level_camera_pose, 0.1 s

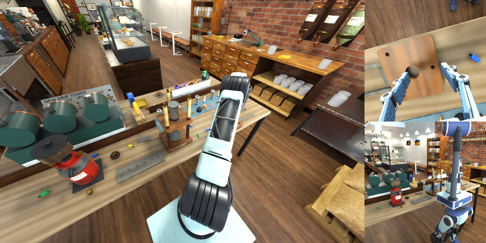R 343 630 682, 1 100 0, -86 0 -51, 78. Base. Head -32 45. Camera 723, 0 71 71, 100 0 0
R586657421501600500414500449078 B500500500 E500500

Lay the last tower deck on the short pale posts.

R585658421501600500414500449078
